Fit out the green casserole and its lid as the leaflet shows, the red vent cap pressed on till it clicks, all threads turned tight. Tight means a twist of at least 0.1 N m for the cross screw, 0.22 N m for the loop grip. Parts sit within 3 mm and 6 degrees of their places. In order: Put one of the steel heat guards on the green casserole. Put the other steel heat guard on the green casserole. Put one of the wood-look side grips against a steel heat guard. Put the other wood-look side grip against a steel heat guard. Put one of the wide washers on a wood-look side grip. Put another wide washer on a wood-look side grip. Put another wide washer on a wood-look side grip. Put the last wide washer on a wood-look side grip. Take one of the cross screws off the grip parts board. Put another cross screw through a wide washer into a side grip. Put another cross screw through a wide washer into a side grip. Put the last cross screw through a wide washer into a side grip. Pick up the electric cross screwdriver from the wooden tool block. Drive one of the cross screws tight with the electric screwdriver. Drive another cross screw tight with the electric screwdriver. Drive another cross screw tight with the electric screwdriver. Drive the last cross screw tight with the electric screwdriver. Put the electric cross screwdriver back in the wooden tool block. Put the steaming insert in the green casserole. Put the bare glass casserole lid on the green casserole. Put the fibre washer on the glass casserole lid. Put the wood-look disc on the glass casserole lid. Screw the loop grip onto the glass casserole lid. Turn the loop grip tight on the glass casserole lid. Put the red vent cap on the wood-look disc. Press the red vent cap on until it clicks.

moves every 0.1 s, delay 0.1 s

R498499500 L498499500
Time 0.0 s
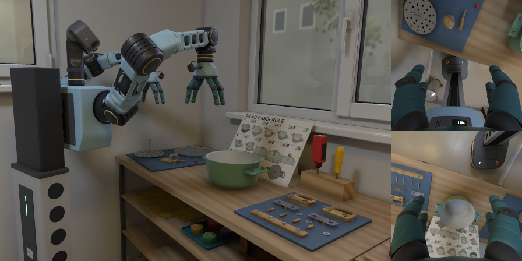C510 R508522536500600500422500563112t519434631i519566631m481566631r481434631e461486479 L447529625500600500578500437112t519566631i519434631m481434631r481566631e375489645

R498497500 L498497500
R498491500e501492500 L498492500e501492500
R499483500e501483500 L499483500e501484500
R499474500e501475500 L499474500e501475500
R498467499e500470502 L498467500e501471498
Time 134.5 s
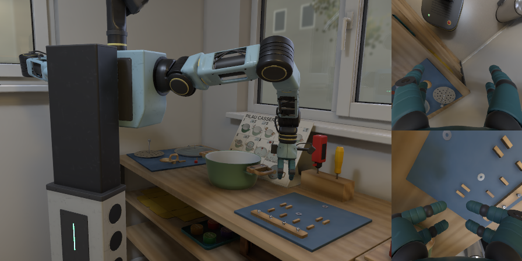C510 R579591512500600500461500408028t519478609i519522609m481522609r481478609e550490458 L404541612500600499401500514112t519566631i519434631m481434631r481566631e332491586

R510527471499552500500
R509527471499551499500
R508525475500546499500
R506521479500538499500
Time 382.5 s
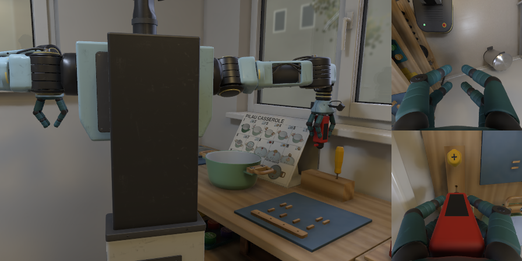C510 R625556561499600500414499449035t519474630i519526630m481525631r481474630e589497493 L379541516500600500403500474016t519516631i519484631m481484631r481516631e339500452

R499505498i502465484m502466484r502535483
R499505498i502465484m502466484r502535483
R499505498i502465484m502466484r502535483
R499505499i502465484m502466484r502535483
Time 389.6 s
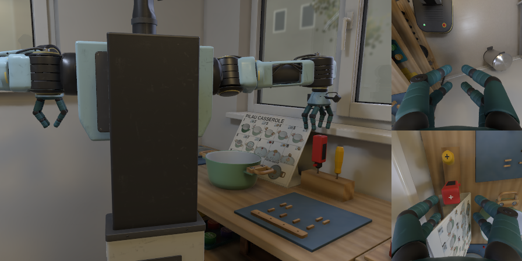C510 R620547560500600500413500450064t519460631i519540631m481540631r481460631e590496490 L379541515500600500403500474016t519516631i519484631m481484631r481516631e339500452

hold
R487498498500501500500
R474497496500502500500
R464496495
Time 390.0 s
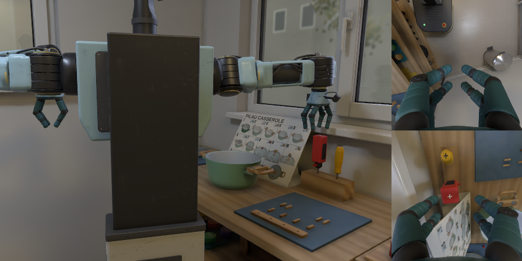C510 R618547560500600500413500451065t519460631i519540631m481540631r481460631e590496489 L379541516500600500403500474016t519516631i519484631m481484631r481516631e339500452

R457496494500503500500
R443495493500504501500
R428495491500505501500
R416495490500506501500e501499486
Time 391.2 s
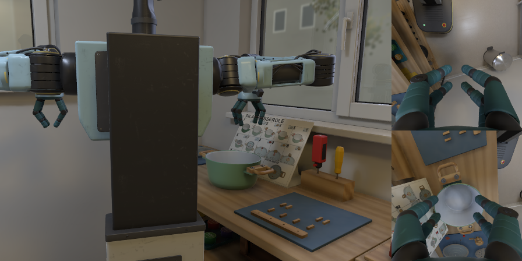C510 R544542553501600500405501468065t519459631i519540631m481540631r481460631e589496492 L379541515500600500403500474016t519516631i519484631m481484631r481516631e339500452

R412495488500506501500
R424496490499505502500
R440496491499504502500
R462497494
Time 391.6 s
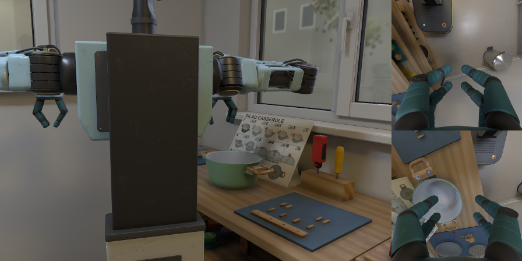C510 R519541551501600500403501474065t519459631i519540631m481540631r481460631e582502512 L379541516500600500403500474016t519516631i519484631m481484631r481516631e339500452

R481498496500501501500
hold
hold
hold
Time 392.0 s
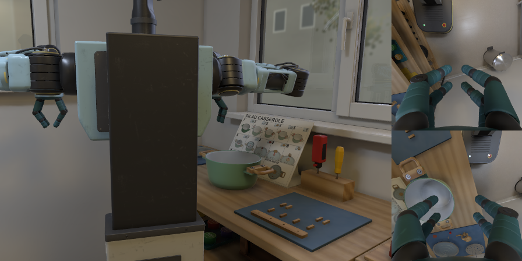C510 R514541550501600500403501475065t519459631i519540631m481540631r481460631e580504516 L379541515500600500403500474016t519516631i519484631m481484631r481516631e339500452

hold
hold
R500500499
R501501499
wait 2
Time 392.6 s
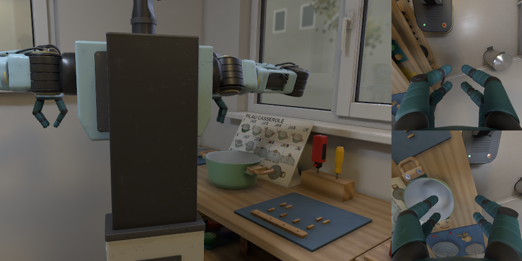C510 R514541550500600500403500475065t519459631i519540631m481540631r481460631e580504515 L379541515500600500403500474016t519516631i519484631m481484631r481516631e339500452

hold
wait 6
B500501499
B501502496
B501505490
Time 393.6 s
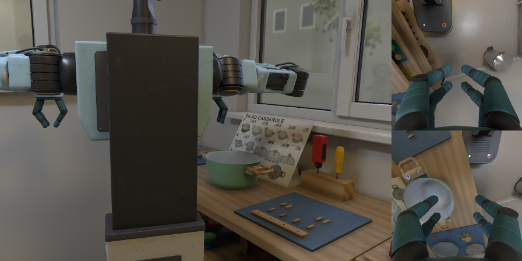C510 R514541550500600500403500475065t519459631i519540631m481540631r481460631e580504515 L379541516500600500403500474016t519516631i519484631m481484631r481516631e338500452

B502508484
B503511478
R499499499 B504514472
B505517467
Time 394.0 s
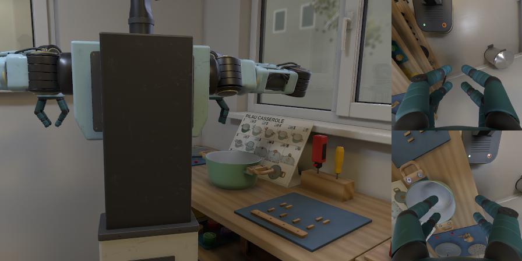C510 R516541548500600500402500480065t519459631i519540631m481540631r481460631e579504508 L379541520500600500402500479016t519516631i519484631m481484631r481516631e335500460

B506519461
B506522456
B507524451
B508527446
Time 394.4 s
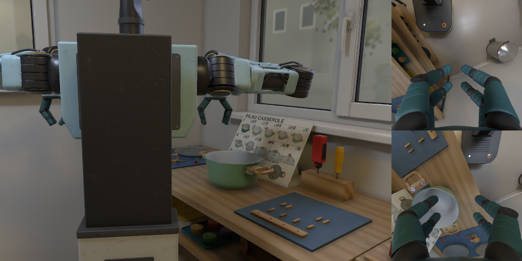C510 R519541542500600500400500491065t519459631i519540631m481540631r481460631e577504495 L379541531500600500400500491016t519516631i519484631m481484631r481516631e328500477

B509529442
B510531437
B511533433
B511535429
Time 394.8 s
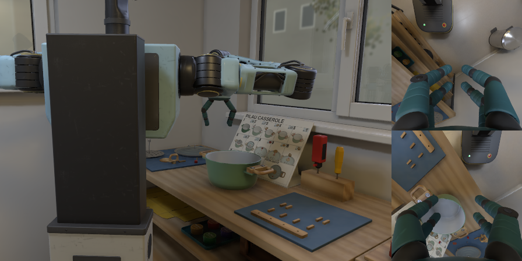C510 R521541533500600500400500508065t519459631i519540631m481540631r481460631e571504476 L382541546500600500400500508016t519516631i519484631m481484631r481516631e323500503

B512537426
B513538422
B513540419
B513541417
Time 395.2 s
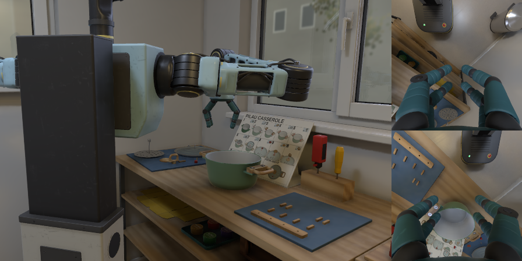C510 R523541522500600500405500530065t519459631i519540631m481540631r481460631e558504455 L389541564500600500404500529016t519516631i519484631m481484631r481516631e322500535

B514542415
B515543413
B515543411
B515544410
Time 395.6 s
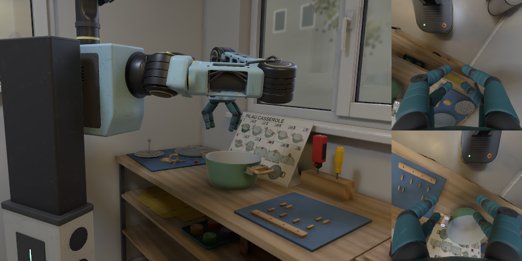C510 R521541508500600500415500552065t519459631i519540631m481540631r481460631e539504435 L402541582500600500414500552016t519516631i519484631m481484631r481516631e330500571

B515544409
B516545409
B516544409
B515544410
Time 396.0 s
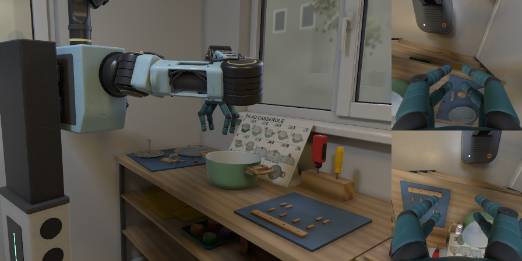C510 R516541495500600500431500573065t519459631i519540631m481540631r481460631e514504420 L420541597500600500431500572016t519516631i519484631m481484631r481516631e348500605

B515544411
B515544412
B514543413
B514541415
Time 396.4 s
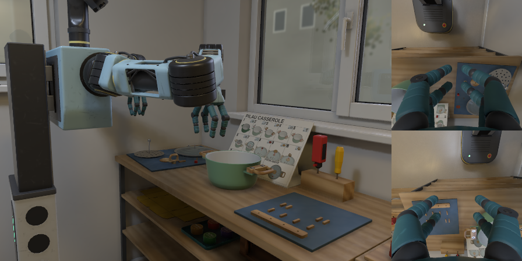C510 R508541484500600500452500588065t519459631i519540631m481540631r481460631e487504412 L441541607500600500451500587016t519516631i519484631m481484631r481516631e373500633

B514540418
B513539421
B512538423
B512536426
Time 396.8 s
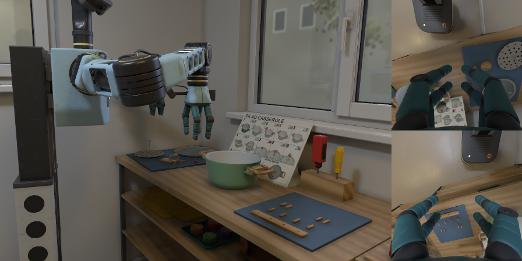C510 R498541476500600500474500596065t519459631i519540631m481540631r481460631e461504410 L462541611500600500473500596016t519516631i519484631m481484631r481516631e401500652

B511534430
B510532435
B509531439
B509529443
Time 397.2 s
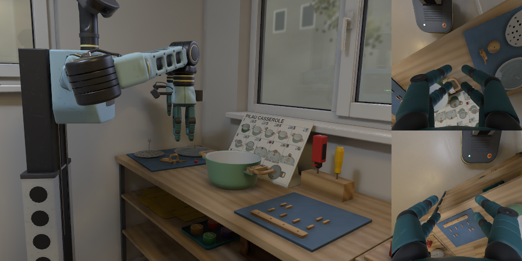C510 R489541471500600500493500600065t519459631i519540631m481540631r481460631e440504414 L479541611500600500492500600016t519516631i519484631m481484631r481516631e427500663

B508526448
B507523453
B506521458
B506518463
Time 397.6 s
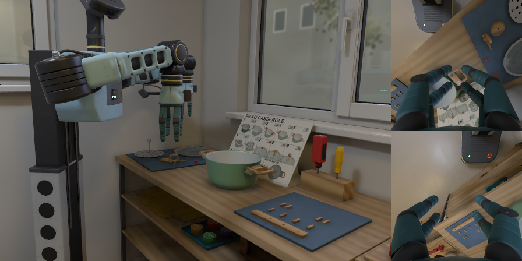C510 R481541469500600500508500600065t519459631i519540631m481540631r481460631e425504419 L492541609500600500507500600016t519516631i519484631m481484631r481516631e447500667

B505515469
B503513474
B502510480
B502507486
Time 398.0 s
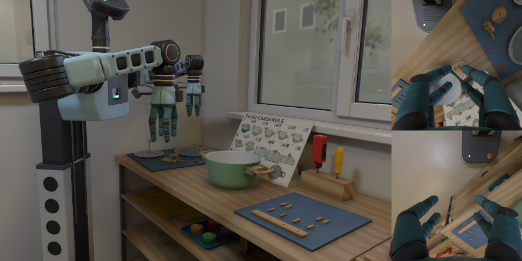C510 R477541468500600500516500599065t519459631i519540631m481540631r481460631e417504423 L500541606500600500516500599016t519516631i519484631m481484631r481516631e459500669

B501504492
hold
hold
hold
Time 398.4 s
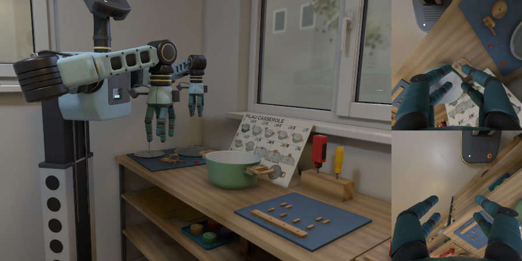C510 R475541468500600500518500598065t519459631i519540631m481540631r481460631e416504423 L502541605500600500518500598016t519516631i519484631m481484631r481516631e461500669

L496504511500494500500t500509500i500491500m500491500r500509500
L493509524500487500500
L489516544500477500500t500508500
L484521559500470500500
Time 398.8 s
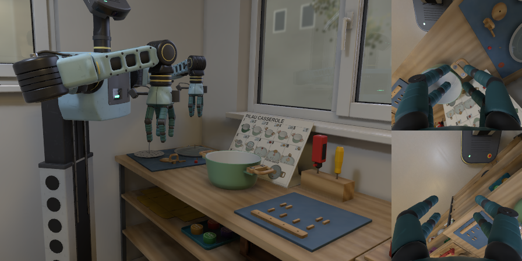C510 R476541468500600500518500598065t519459631i519540631m481540631r481460631e416504423 L501543609500600500510500599030t519523631i519477631m481477631r481523631e454500672

L478524569500466500500m500498500
L473524574501465500500
L467523574501466500500e418490502
L462522572501467500500e420491494
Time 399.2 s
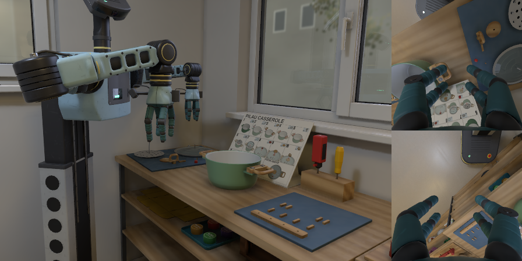C510 R475541468500600500518500598065t519459631i519540631m481540631r481460631e416504423 L494550631500600499474501596034t519525631i519475631m481475631r481525631e429497676

L456522569501468500500e424491486
L451522566501469500500e427491480
L447522563501469501500e432490475
L444521560501468501500e440492472
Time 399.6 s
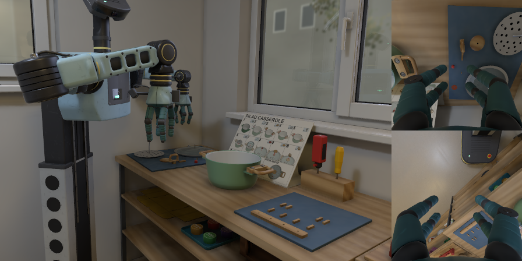C510 R475541468500600500518500598065t519459631i519540631m481540631r481460631e416504423 L481558653501600499442501581034t519525631i519475631m481475631r481525631e404494671

L442522557501467501500e447493470
L442522553501468500500e453495469
L448520544500472500500e468485474
L458517533500477501500e494449482
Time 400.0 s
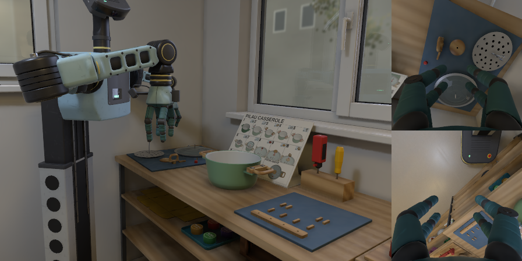C510 R475541468500600500518500598065t519459631i519540631m481540631r481460631e416504423 L464565672501600500417501555034t519525631i519475631m481475631r481525631e388492662

L466513526500481501500e525415487
L471512523501482501500e546407490
L467513527501479500500e543431491
L457518534501472500500e530463495
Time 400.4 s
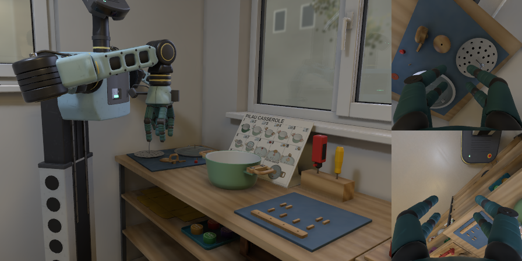C510 R475541468500600500518500598065t519459631i519540631m481540631r481460631e416504423 L452570681500600499407500536034t519525631i519475631m481475631r481525631e397467658

L452521537501469500500e520484500
L456522533501471500500e516494505
L468517523501479500500e514497506
L482510512501488501500e510498504
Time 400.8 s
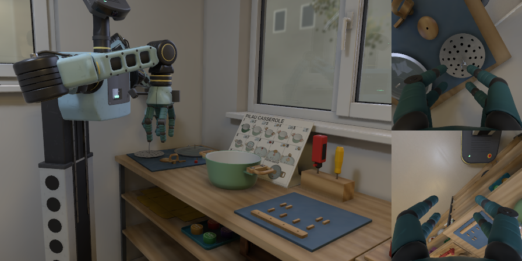C510 R475541468500600500518500598065t519459631i519540631m481540631r481460631e416504423 L439577692500600499400500504034t519525631i519475631m481475631r481525631e403463659

hold
hold
hold
hold
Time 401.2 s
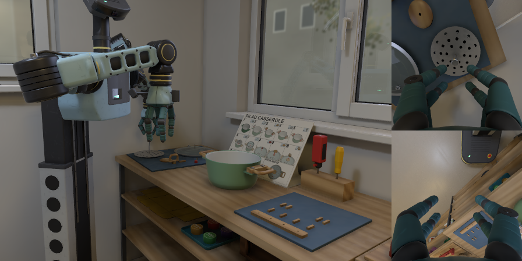C510 R475541468500600500518500598065t519459631i519540631m481540631r481460631e416504423 L436578694500600500400500497034t519525631i519475631m481475631r481525631e404463659

hold
hold
L501500500
L502500500
hold
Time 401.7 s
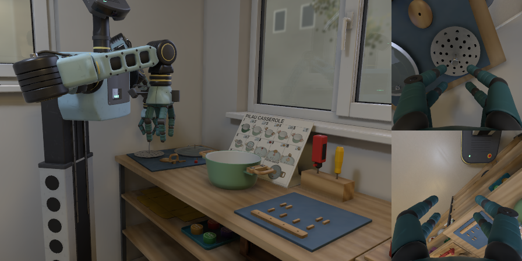C510 R475541468500600500518500598065t519459631i519540631m481540631r481460631e416504423 L436578694499600500400499497034t519525631i519475631m481475631r481525631e405463659

hold
hold
L499500500
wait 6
L500506499e507500504
L501513499e514502508
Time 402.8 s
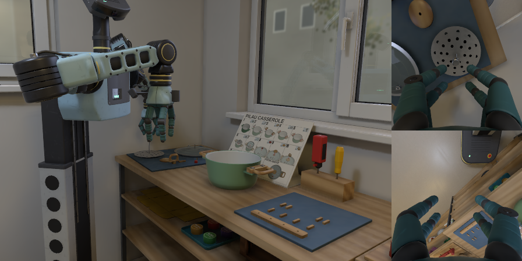C510 R475541468500600500518500598065t519459631i519540631m481540631r481460631e416504423 L436578694499600500400499497034t519525631i519475631m481475631r481525631e405463660

L501520499e517506512
L501524499
L500522499
L500518499
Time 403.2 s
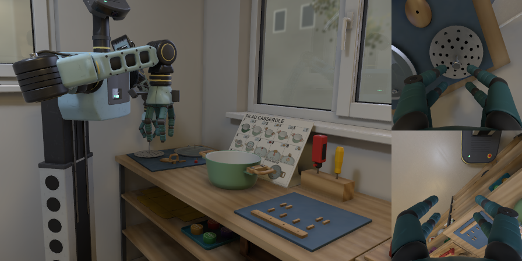C510 R475541468500600500518500598065t519459631i519540631m481540631r481460631e416504423 L437585694499600500400499497034t519525631i519475631m481475631r481525631e410466664

hold
L499505500
hold
Lt500494500i500505500m500505500r500494500
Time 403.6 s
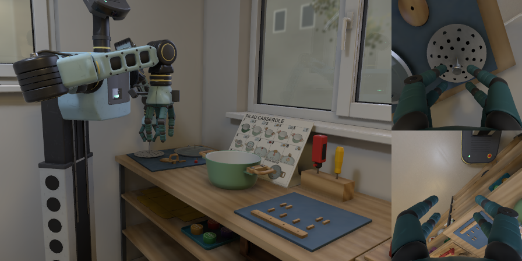C510 R475541468500600500518500598065t519459631i519540631m481540631r481460631e416504423 L437588694499600500400499497034t519525631i519475631m481475631r481525631e412467665

hold
Lm500505500
Lt500494500i500505500m500505500r500494500
Lt500494500i500505500m500505500r500494500
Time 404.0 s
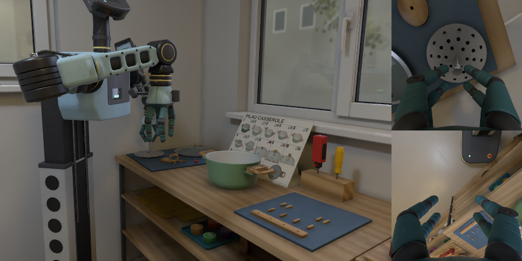C510 R475541468500600500518500598065t519459631i519540631m481540631r481460631e416504423 L437589694499600500400499497024t519520631i519479631m481479631r481520631e412467665

Lt500494500i500505500m500505500r500494500
Lt500494500i500505500m500505500r500494500
Lt500500499i500505500m500505500r500494500
Li500501500m500505500r500494500
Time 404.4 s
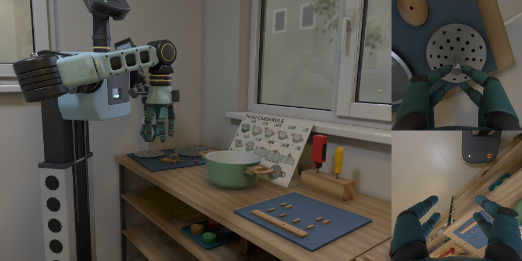C510 R475541468500600500518500598065t519459631i519540631m481540631r481460631e416504423 L437588694499600500400499497015t519514632i519484631m481485631r481513631e412467665

Li500500499m500505500r500494500
Li500499500m500505500r500494500
Lm500505500r500495500
Lt500501500m500505500
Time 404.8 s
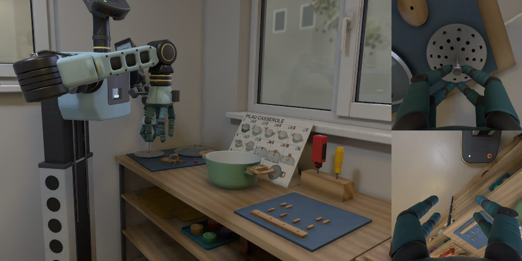C510 R475541468500600500518500598065t519459631i519540631m481540631r481460631e416504423 L437589694499600500400499497016t519516631i519484631m481490631r481507631e412467665

Lt500500501i500501499m500502499r500498499
Lt500494498i500511496m500510495r500490495
Lt500487495i500520492m500518490r500481489
Lt500484492i500525488m500523486r500476485
Lt500485493i500523489
Lm500522487
Lt500486494
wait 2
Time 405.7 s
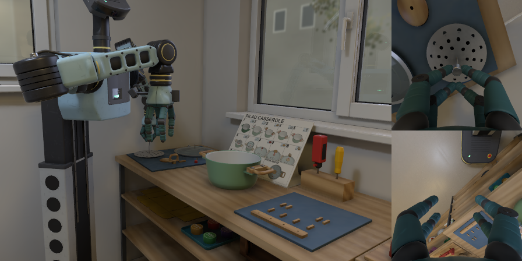C510 R475541468500600500518500598065t519459631i519540631m481540631r481460631e416504423 L437589694500600500400500497012t519514630i519486630m481493630r481504630e412467665

hold
hold
L499498499
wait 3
Le492503499
Le480508497
Le469515496
Le461521494
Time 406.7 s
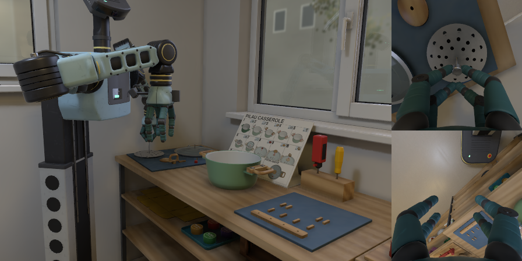C510 R475541468500600500518500598065t519459631i519540631m481540631r481460631e416504423 L437588693499600500400499497011t519514630i519486630m481493630r481504630e407469664

Le457527492
Le456532490
Le458537489
Le462540488
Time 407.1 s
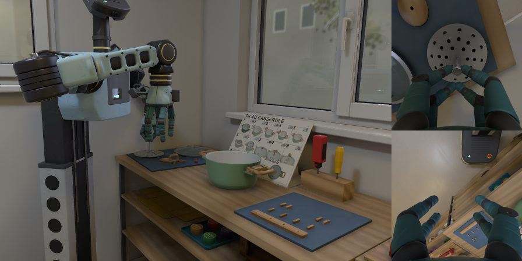C510 R475541468500600500518500598065t519459631i519540631m481540631r481460631e416504423 L437588694500600500400500497011t519514630i519486630m481493630r481504630e394479662

Le472533490
hold
hold
hold
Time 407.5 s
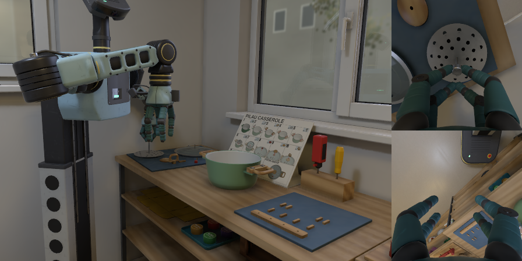C510 R475541468500600500518500598065t519459631i519540631m481540631r481460631e416504423 L437589694500600500400500497011t519514630i519486630m481493630r481504630e387487660

hold
L500497500
L500492499e502490499
L501484498e505480498
L508477491500502499500e510472498
